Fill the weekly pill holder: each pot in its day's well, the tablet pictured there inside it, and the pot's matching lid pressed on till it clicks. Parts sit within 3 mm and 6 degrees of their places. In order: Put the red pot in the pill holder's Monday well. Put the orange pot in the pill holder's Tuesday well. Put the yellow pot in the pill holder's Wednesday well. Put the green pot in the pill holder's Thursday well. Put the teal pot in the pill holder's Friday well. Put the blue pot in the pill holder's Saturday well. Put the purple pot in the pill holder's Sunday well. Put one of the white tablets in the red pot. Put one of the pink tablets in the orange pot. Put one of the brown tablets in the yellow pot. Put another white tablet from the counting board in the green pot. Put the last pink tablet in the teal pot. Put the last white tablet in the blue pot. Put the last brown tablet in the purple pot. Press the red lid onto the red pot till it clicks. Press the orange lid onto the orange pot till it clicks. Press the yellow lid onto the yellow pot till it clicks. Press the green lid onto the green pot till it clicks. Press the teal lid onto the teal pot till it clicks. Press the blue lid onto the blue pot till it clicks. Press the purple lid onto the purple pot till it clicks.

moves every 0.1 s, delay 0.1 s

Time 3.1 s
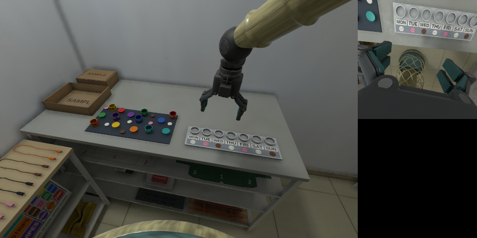C542 R536594363500600500593500463112e578465275 E522542

hold
B500500504
B500500513
B500500526
R498500501 B500500539
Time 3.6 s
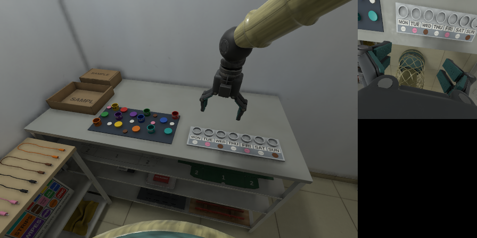C542 R536594363500600500593501463112e579465274 E522542

B500500551
B500500560
R499500500 B500500567
B500500572
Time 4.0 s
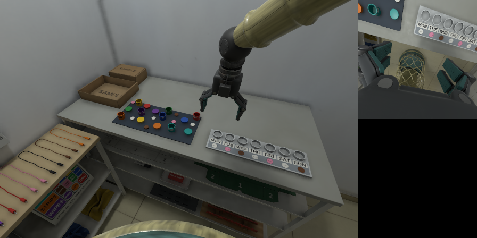C542 R535594363500600500593500463112e580465273 E522542

R499500500 B500500575
B500500575
B500500572
B500500567
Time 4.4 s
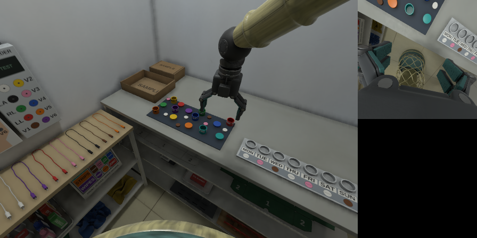C542 R535594363500600500593500463112e580465272 E522542

B500500559
B500500550
B500500540
B500500527
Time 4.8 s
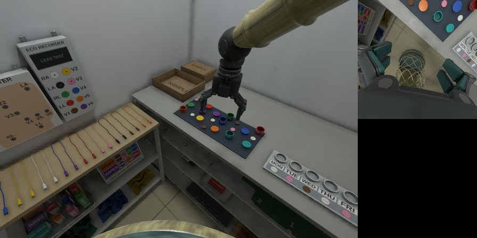C542 R535594363500600500593500463112e579465273 E522542

R501499499 B500500514
R502499499 B504500504
R502500499 B516500499
B530500499
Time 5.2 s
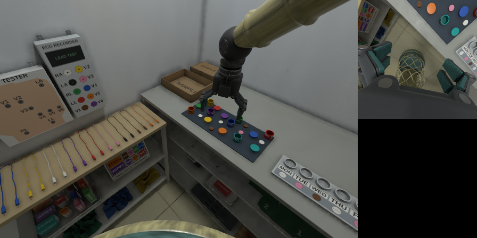C542 R536593363500600500593500463112e578465275 E522542

B542500499
B551500500
B555500500
B555500500
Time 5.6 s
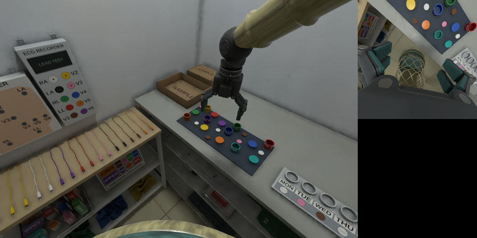C542 R536594363500600500593500463112e577465272 E522542

B550500500
B541500500
B527500500
B513500500
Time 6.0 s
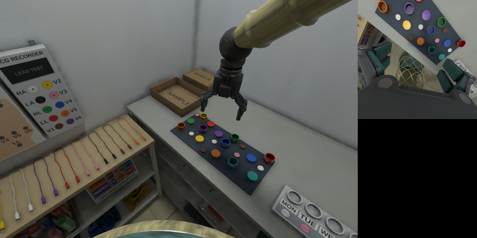C542 R536594363500600500593500463112e578465272 E522542

hold
hold
hold
hold
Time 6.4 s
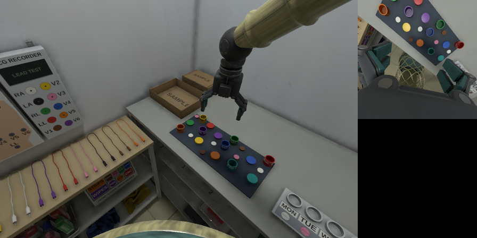C542 R536594363500600500593500463112e579465275 E522542

E493500
E472500
E440500
E407500
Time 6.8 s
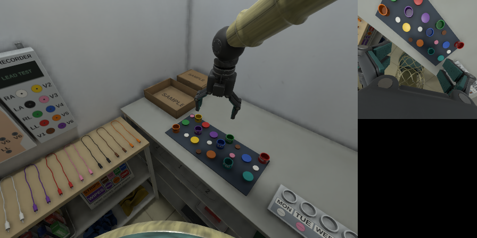C542 R527594365500600500595500469112e576465280 E518542

E383500
E375500
E383500
E408500
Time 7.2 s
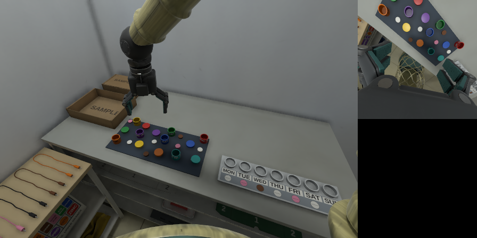C542 R461594362500600500598500517112e543465309 E491542

E443500
hold
hold
hold
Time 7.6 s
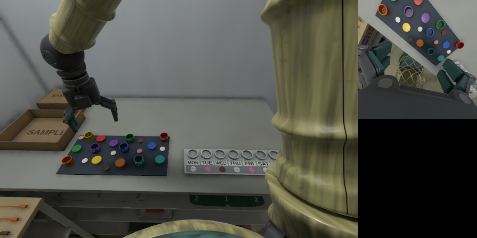C542 R428594348500600500591500542112e522465317 E476542

hold
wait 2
R506504504
R514511509
R523518516
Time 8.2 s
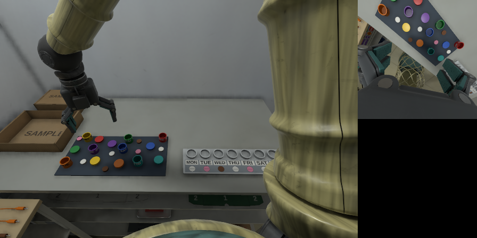C542 R429595348500600500591500542112e522465318 E476542

R529523522500500500460
R534526524500500500460e515508519
R535528525500500500460e516509520
R536528525500500500460e515510519
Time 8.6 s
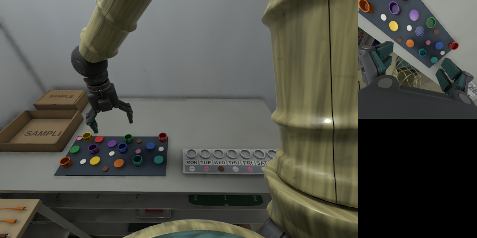C542 R441604357500600500591501542099e527468325 E476542

R536528525500500500481e514510518
R535528525e513511518
R535528524e513512518
R535528524e512513518
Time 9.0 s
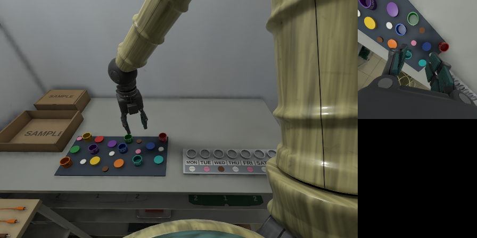C542 R456617368499600499591501542055e534473333 E476542

R534529524501500499500e511514518
R530529522
R526529519
R520526514
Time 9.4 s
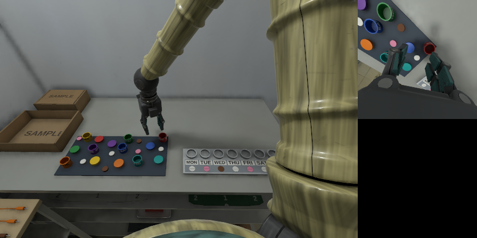C542 R471630379500600499591501542055e539479342 E476542

R514522509
R507516505
R502511502
R500505500
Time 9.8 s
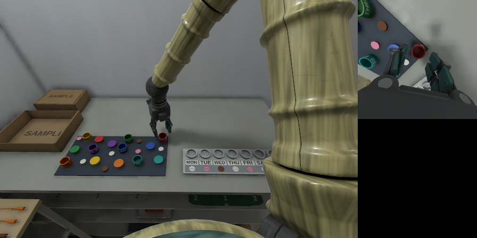C542 R478640383500600499591501542055e539484347 E476542

hold
hold
hold
hold
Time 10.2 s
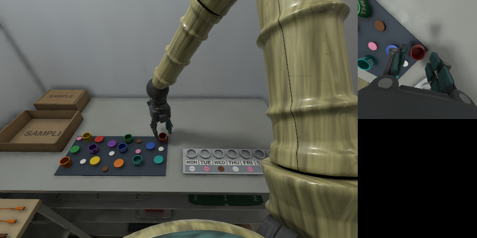C542 R478641383500600500591500542055e538484348 E476542

R500506501
R500513502
R500517501
R500516501e494509509
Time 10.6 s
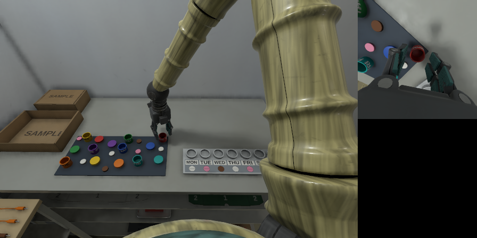C542 R478645384500600500591500542055e536486349 E476542

R500512500
R500508499
R500504499
hold
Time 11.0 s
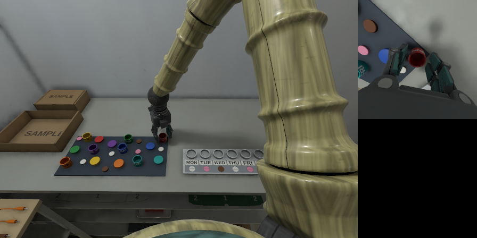C542 R478650384500600500591500542055e533489352 E476542

hold
R500500500500500500476
hold
hold
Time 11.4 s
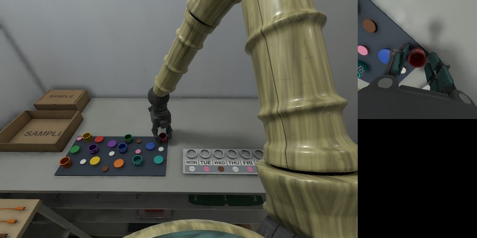C542 R478650384500600500591500542043e533489352 E476542

hold
R500498500
R501490499
R504482497500501500490
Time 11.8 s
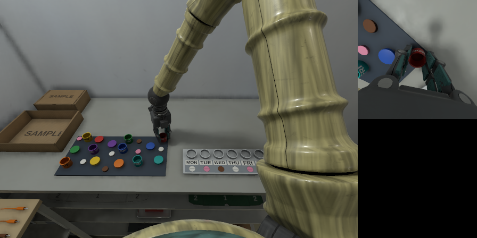C542 R478649384500600500591500542037e533489352 E476542

R514477490500505500500
R525477483500508500500
R534484477500509500500
R540493473500511500500e519481479
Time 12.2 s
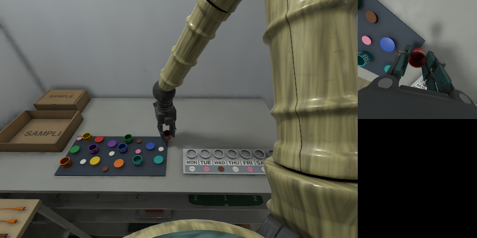C542 R486640379499600500594501535036e540482345 E476542

R542498472499512500500e516484481
R541500473499511499500e511485482
R537501476500509499500
R531502479500508499500
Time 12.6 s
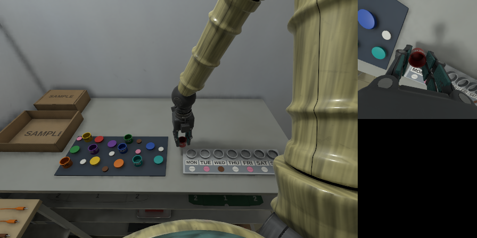C542 R504639367499600500598501519036e547474336 E476542

R523504484500506499500
R516506490500503499500
R509508495
R503509498500501500500
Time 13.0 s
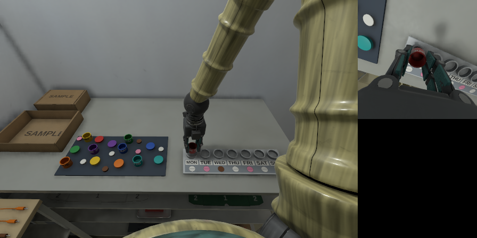C542 R514641361500600500599500512036e547471332 E476542

hold
R499501500
hold
hold
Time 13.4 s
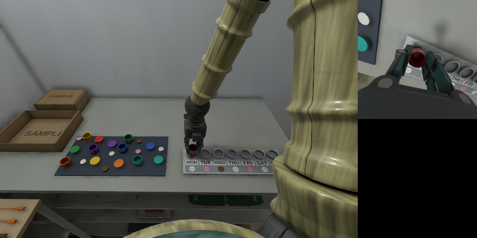C542 R514643361500600500599500511036e545472334 E476542

hold
hold
hold
R499501500
R498503499
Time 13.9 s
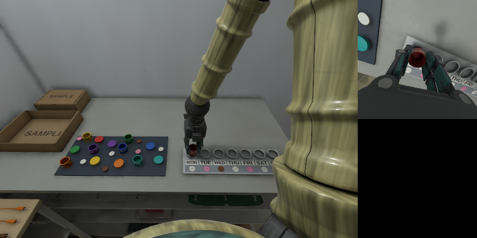C542 R514643361500600500599500511036e545472334 E476542

R497504499
R497504499
R498504500
R499505500
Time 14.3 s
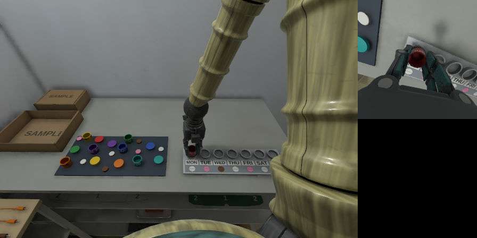C542 R513645361500600500599500511036e542473335 E476542

R499505500
R500505500
R500505500
R500504500
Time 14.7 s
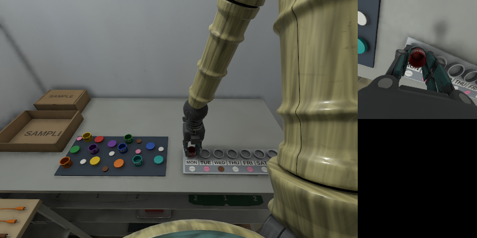C542 R513648361500600500599500511036e540474337 E476542

hold
hold
R500500500500500500510
R500500500500500500509
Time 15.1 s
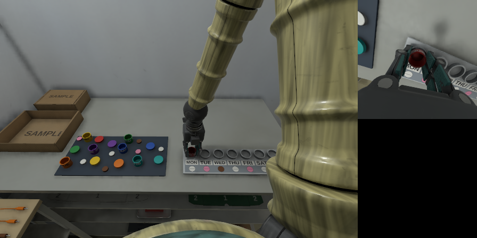C542 R513648361500600500599500511037e539475337 E476542

hold
hold
R499497499
R499489499
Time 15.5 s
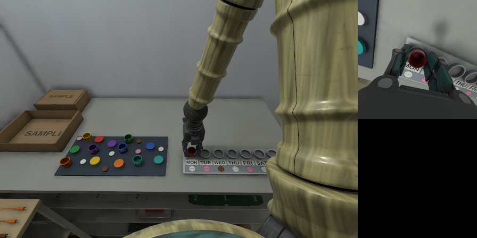C542 R513648361500600500599500511046e539475337 E476542

R495481499
R486479498e513490488
R475483497e502493491
R462492497e482498496
